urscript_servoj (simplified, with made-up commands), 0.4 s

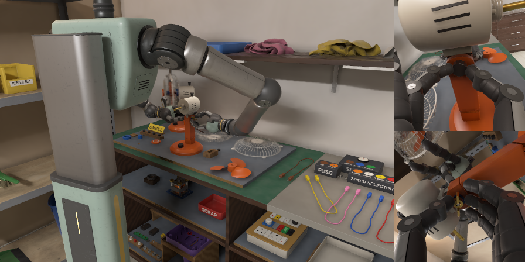R joints 51 51 -99 85 22 44 -88, 540 -85 951, 23 97 0, -49 12 -86, 13, tips 0 -16 145, 23 15 146, 0 15 147, -23 15 147. L joints 54 28 -81 59 -33 66 105, 551 -9 958, -19 -98 2, -95 18 -26, 14, tips 0 17 144, 23 -87 142, 0 -15 146, -23 -87 142. Torso joints 807. Base. Camera -755 -717 1369, 85 42 -31, 43 -90 -2
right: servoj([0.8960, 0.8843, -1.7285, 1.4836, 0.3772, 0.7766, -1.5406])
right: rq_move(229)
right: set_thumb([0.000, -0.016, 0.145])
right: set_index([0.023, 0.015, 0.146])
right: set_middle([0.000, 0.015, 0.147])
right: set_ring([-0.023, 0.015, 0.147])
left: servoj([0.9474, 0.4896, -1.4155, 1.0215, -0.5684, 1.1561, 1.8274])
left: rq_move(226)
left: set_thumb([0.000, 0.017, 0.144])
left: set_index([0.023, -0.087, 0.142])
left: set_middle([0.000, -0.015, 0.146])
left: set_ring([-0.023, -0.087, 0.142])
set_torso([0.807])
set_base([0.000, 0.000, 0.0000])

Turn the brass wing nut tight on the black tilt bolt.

right: servoj([0.8953, 0.8769, -1.7266, 1.4848, 0.3745, 0.7683, -1.5396])
right: rq_move(246)
right: set_thumb([0.000, -0.013, 0.145])
right: set_index([0.023, 0.011, 0.146])
right: set_middle([0.000, 0.010, 0.147])
right: set_ring([-0.023, 0.010, 0.147])
left: servoj([0.9402, 0.4924, -1.4062, 1.0267, -0.5659, 1.1496, 1.8294])
left: rq_move(255)
left: set_thumb([0.000, -0.009, 0.131])
left: set_index([0.023, -0.089, 0.140])
left: set_middle([0.000, 0.029, 0.115])
left: set_ring([-0.023, -0.089, 0.140])
set_base([0.000, 0.000, -0.0002])
